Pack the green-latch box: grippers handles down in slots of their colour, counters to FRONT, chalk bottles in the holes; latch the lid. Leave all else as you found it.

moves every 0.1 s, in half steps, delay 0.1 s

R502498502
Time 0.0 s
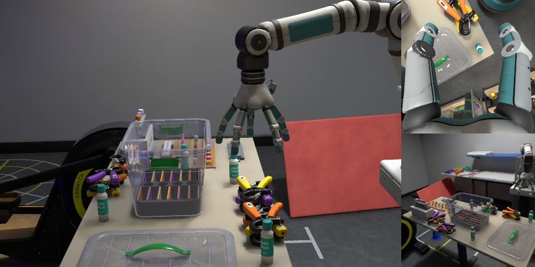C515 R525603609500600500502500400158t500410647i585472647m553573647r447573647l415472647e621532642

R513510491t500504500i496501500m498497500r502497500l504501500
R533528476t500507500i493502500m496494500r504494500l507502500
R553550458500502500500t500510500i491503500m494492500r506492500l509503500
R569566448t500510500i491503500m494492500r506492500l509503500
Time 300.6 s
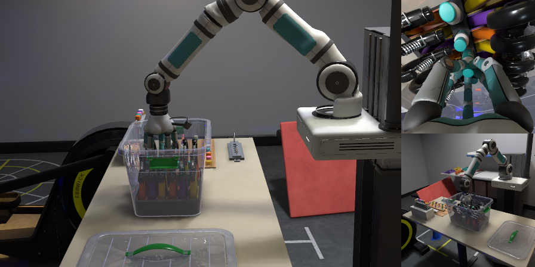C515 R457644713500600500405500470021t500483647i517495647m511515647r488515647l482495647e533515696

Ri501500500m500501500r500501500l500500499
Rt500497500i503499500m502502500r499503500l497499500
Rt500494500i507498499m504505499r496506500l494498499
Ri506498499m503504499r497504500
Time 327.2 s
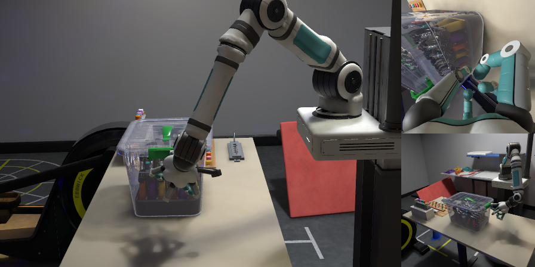C515 R471646655479565573414524454020t500500647i526492608m516522609r484522609l474492608e536523643

R503488492
R502484484
R502486486
hold
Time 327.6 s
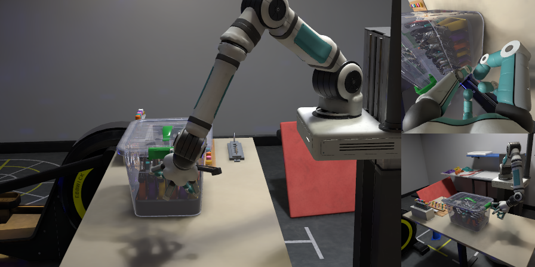C515 R472643652479564573414524454020t500500647i526492608m516522609r484522609l474492608e537523643

hold
hold
R500468498
R499434492
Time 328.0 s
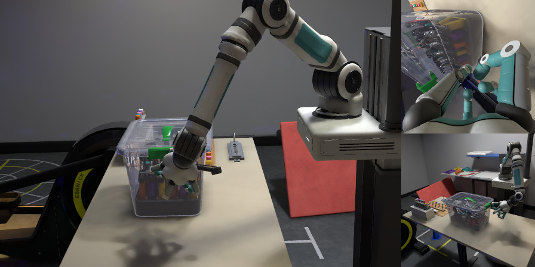C515 R471641652479564573414524454020t500500647i526492608m516522609r484522609l474492608e538521643

R499402488
R499384490498500502500
R502376504494502503500
R503384525485506506500
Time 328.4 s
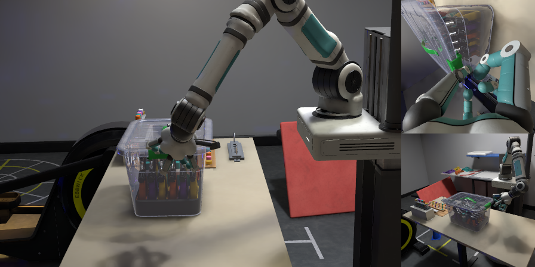C515 R471615651478567571414521454020t500500647i526492608m516522609r484522609l474492608e547509650

R504424551470512513500
R506468571457518519500
R506492581451522518500
R506498581451524518500
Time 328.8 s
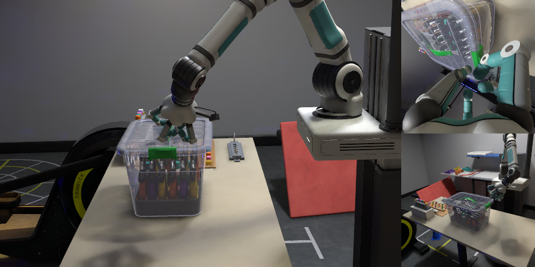C515 R472609665477583550407497464020t500500647i526492608m516522609r484522609l474492608e560498666

R506498581450526516500
R506500581450526512500
R506500581450526510500
R506500581451526508500
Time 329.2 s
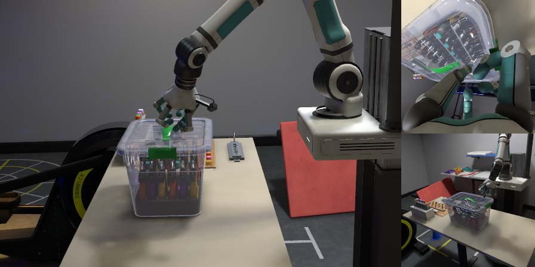C515 R472610681477595521403479487020t500500647i526492608m516522609r484522609l474492608e569493678

R506498581449528506500
R506500583449528502500
R504502583450528500500
R504502581450528498500
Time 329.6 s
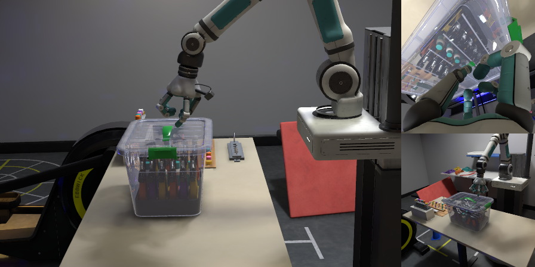C515 R473610696477597494403478512020t500500647i526492608m516522609r484522609l474492608e571492686

R505500579450528496500
R505500579450526494500
R507502579451526492500
R507504579449526490500
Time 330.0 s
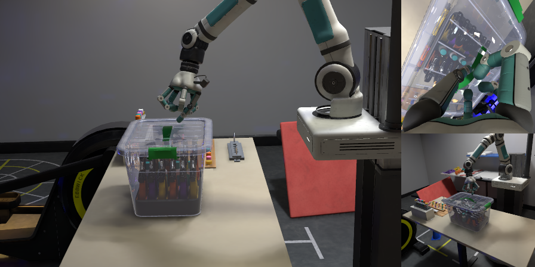C515 R474610714477589460409495540020t500500647i526492608m516522609r484522609l474492608e563496698

R505504577451524486500
R505504573454522484500
R505502559463516488500
R505502543475510491500
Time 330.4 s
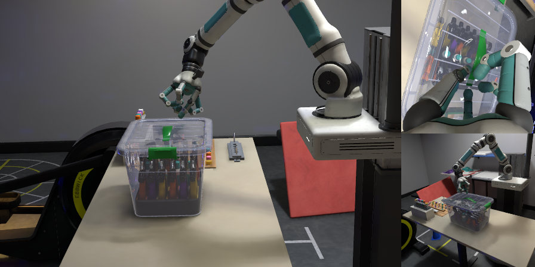C515 R474611727478576439415516551020t500500647i526492608m516522609r484522609l474492608e554505713

R504500521487506494500
hold
hold
hold
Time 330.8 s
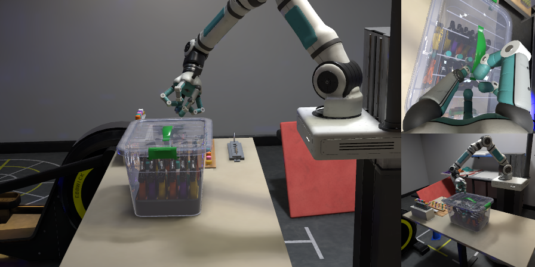C515 R475611729478573435417521552020t500500647i526492608m516522609r484522609l474492608e553507717

hold
hold
R502498496
hold
hold
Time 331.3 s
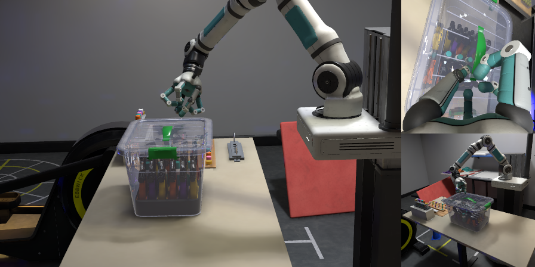C515 R475611729478573435417521552020t500500647i526492608m516522609r484522609l474492608e553507716

hold
B500497500
B500487500
B500473501
B501459501
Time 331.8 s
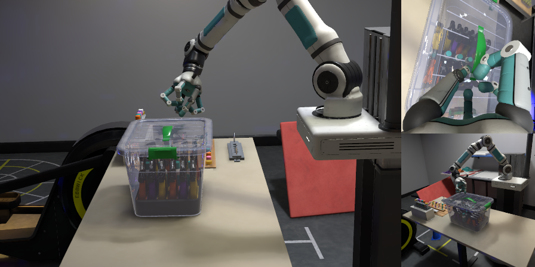C515 R475611731478573436417521552020t500500647i526492608m516522609r484522609l474492608e553507721

B501449501
B501442502
B500439502
B500439502
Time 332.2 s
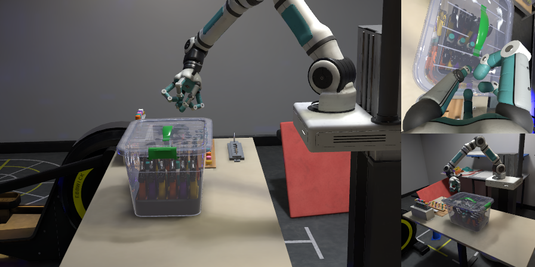C515 R474611757479573435417521551020t500500647i526492608m516522609r484522609l474492608e552507745

R502498498 B501444501
B501451501
B500462501
B500475501
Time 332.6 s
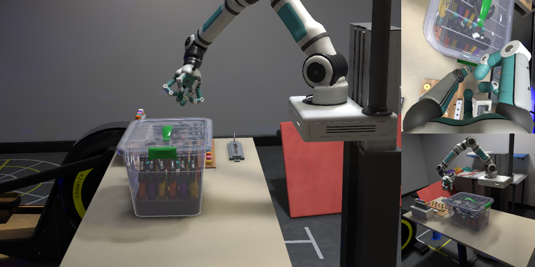C515 R474611777479573435417521551020t500500647i526492608m516522609r484522609l474492608e552507766

B500489500
hold
hold
hold
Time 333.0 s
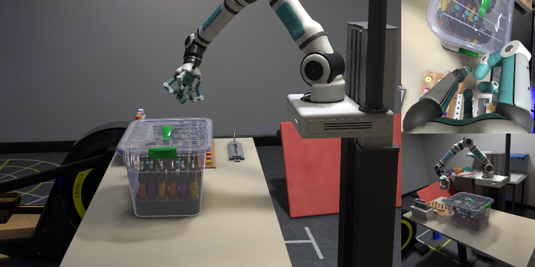C515 R474611780479573435417521551020t500500647i526492608m516522609r484522609l474492608e552506769

hold
hold
hold
hold
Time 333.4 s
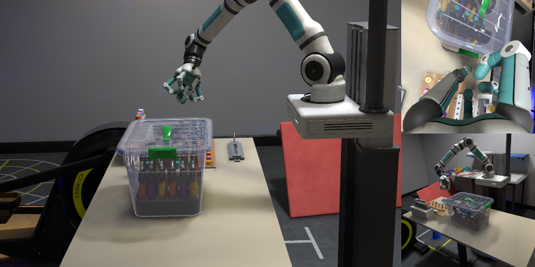C515 R474611781479573435417521551020t500500647i526492608m516522609r484522609l474492608e552507769

R503528494496500502500
R501562492489500505500
R501596490485500504500
R501612490485500504500
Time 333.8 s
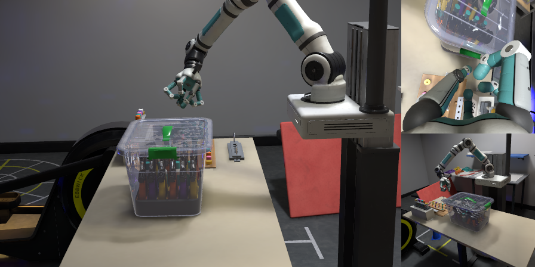C515 R474620780478569431416522550020t500500647i526492608m516522609r484522609l474492608e547513774

R501622490491500505500
R501624492496500503500
R503622490
R502614486
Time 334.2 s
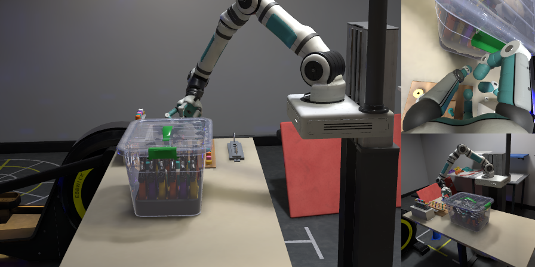C515 R473649777477564427415524548020t500500647i526492608m516522609r484522609l474492608e536529783

R501586474
R502554468
R503524478
hold
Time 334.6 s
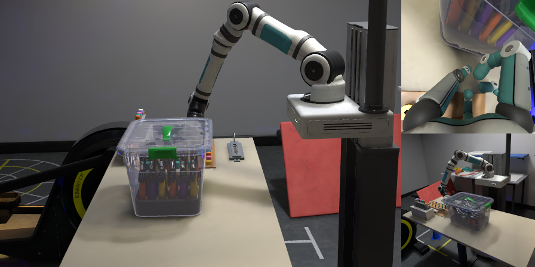C515 R473663772477564427415524548020t500500647i526492608m516522609r484522609l474492608e531537784

hold
hold
R501496488
R501496476502502500500
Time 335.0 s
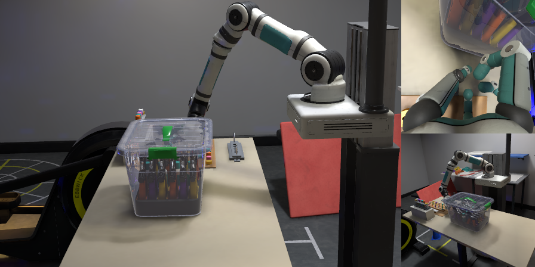C515 R473663772477564427416524548020t500500647i526492608m516522609r484522609l474492608e531536784

R500496470
R501496474
R502494482
R501490490
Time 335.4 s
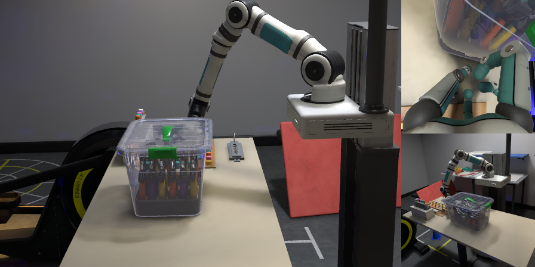C515 R473662766476565428416523549020t500500647i526492608m516522609r484522609l474492608e531534781

R500490496
R502492502
R503492508
R502490516
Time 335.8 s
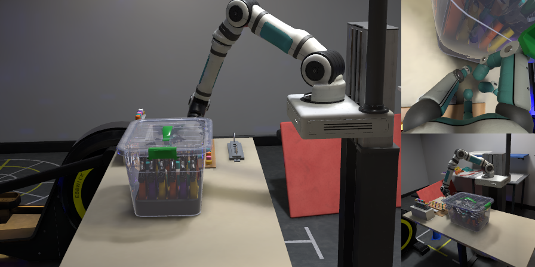C515 R473661767476565428416523549020t500500647i524492608m516522609r484522609l474492608e531533781

R502488520i502500501
R502486520
R502484520i503499501
R502482518i503499501
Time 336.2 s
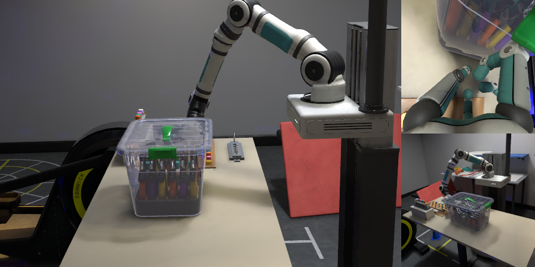C515 R473659771476565428416523549020t500500647i525492608m516522609r484522609l474492608e533533783

R503482512
R503482508i502499501
R502488504
R502494500i502498501
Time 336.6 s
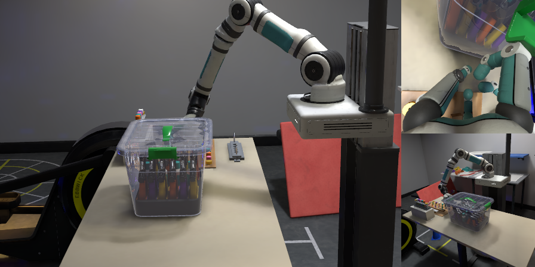C515 R473656774476565428416523549020t500500647i526492608m516522609r484522609l474492608e534532783

hold
hold
hold
hold
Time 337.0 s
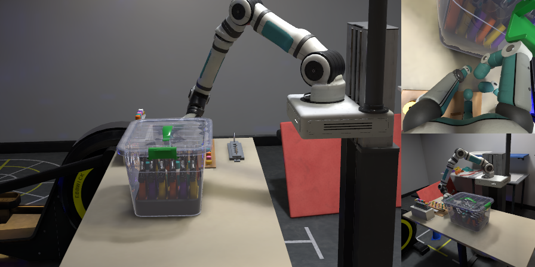C515 R473656774476565428416524549020t500500647i527491609m516522609r484522609l474492608e534532783

R502504504i500499500
R503512510
R503522504i499500500
R503528492
R500522482i499501500
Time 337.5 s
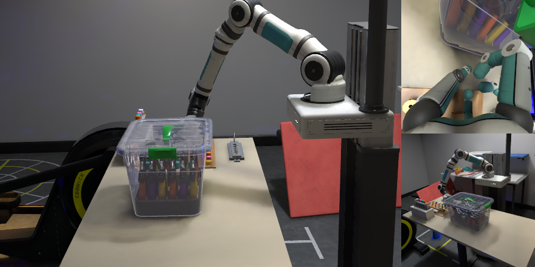C515 R473660775476565428416523549020t500500647i526491609m516522609r484522609l474492608e533535784

R501512476
R501498474
R501488478
R501480488
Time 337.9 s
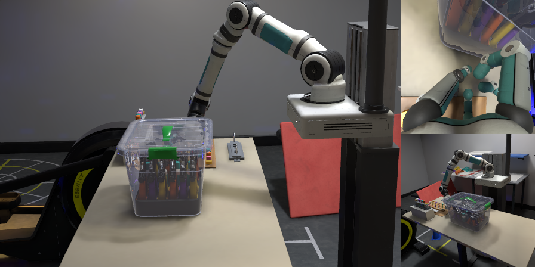C515 R473661770476565428416523549020t500500647i526491609m516522609r484522609l474492608e532534782

R502476498
R501474506
R503472512
R502470514
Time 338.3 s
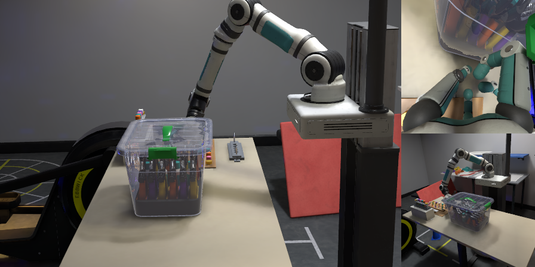C515 R473657770476565428416523549020t500500647i526492609m516522609r484522609l474492608e533531782

R501468512i500500499
R501468508
R502468502i501500500
R502470496i501500500
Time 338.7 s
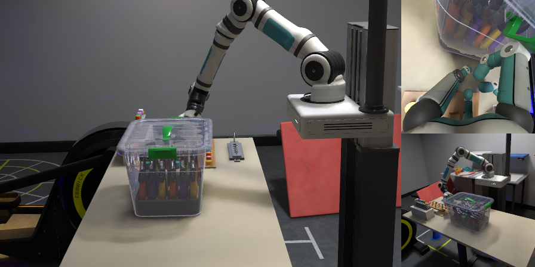C515 R473650773476565428416523549020t500500647i525492608m516522609r484522609l474492608e536527781

R501474492
R501480492
R503486492
R502490496
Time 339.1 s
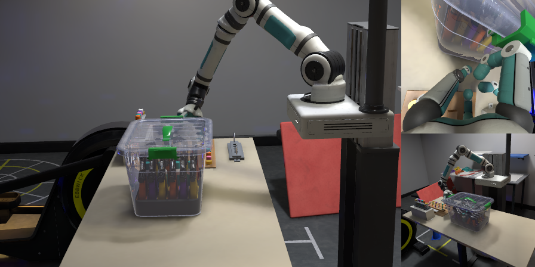C515 R473646772476565428416523549020t500500647i526492608m516522609r484522609l474492608e537524779

hold
R501490510
R502484518
R502486514
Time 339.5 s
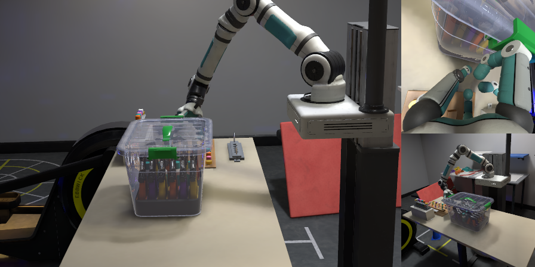C515 R473644774476565428416523549020t500500647i526492608m516522609r484522609l474492608e538523779

hold
hold
hold
R502478516500498500500
R504454535502498498500
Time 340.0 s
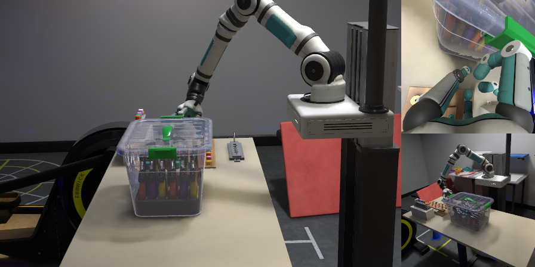C515 R473642775476565428416523548020t500500647i526492608m516522609r484522609l474492608e539523780

R502430551508500497500
R504416555515500496500
R502406553523500493500
R500408546527500491500
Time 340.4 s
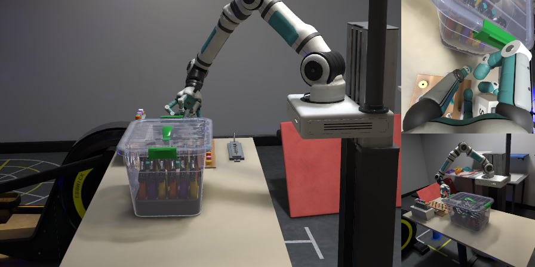C515 R474625787479573435417521551020t500500647i526492608m516522609r484522609l474492608e546514776

R500424532525500491500
R501446522519500494500
R503472512
R503490504502500498500
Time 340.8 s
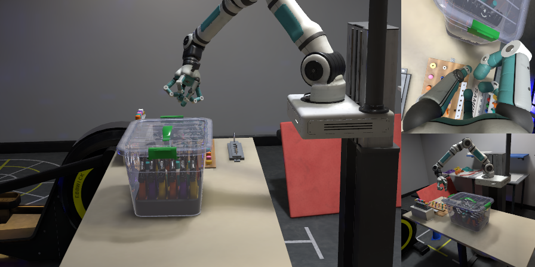C515 R473614793482582446417517554020t500500647i526492608m516522609r484522609l474492608e551508771

R502498500
hold
Rt500499500i500500501l500500501
Rt500487505i503499512m502503511r498503511l497499512
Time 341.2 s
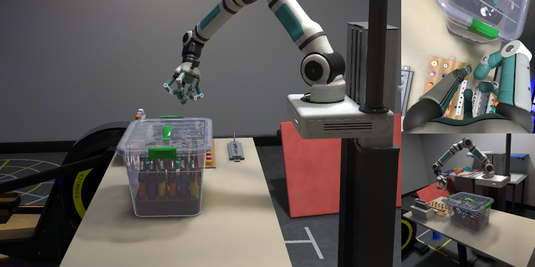C515 R474614793482582446418518554020t500500647i526492608m516522609r484522609l474492608e551508771

Rt500457510i519494531m512516530r488516530l481494531
Rt500434506i543486537m527537537r473538537l456486537
Rt500428495i552483525m533545525r467545525l447483525
Ri537488509m523532509r477532509l463488509
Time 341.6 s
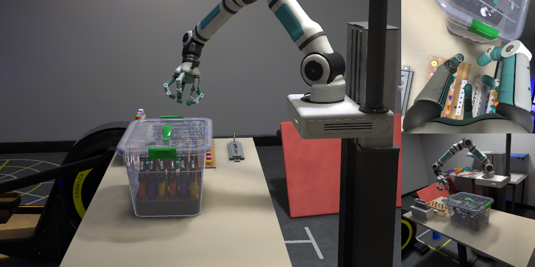C515 R474614793482582446418518554096t500447657i555482645m534546645r466546645l445482645e551508771

Rt500475492i521493499m513518499r487518499l480493499
hold
Rt500497498
hold
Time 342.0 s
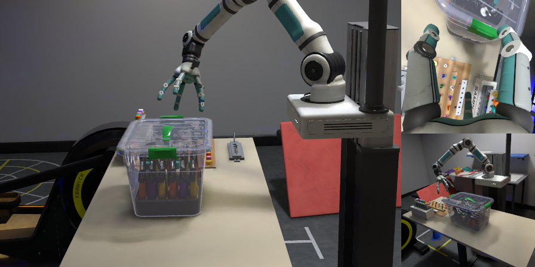C515 R474614793482582446418518554158t500411647i585473647m553573647r448572647l415472647e551508771

hold
hold
hold
hold
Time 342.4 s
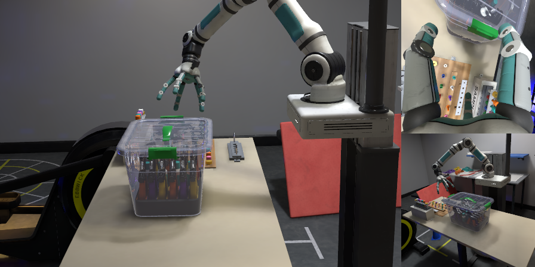C515 R474614793482582446418518554158t500410646i586472647m553573647r447573647l415472647e551508771

hold
hold
hold
hold
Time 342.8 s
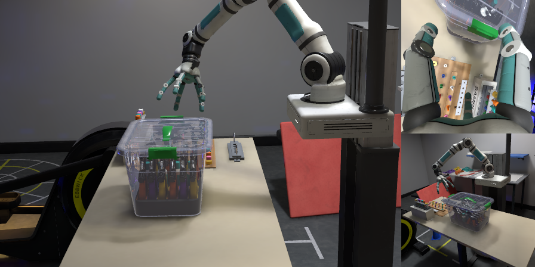C515 R474614793482582446418518554158t500410646i586472647m553573647r447573647l415472647e551508771

hold
hold
hold
hold
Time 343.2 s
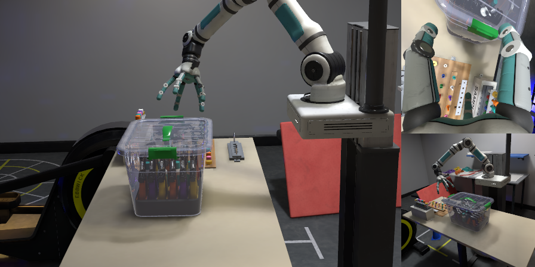C515 R474614793482582446418518554158t500410646i586472647m553573647r447573647l415472647e551508771

done
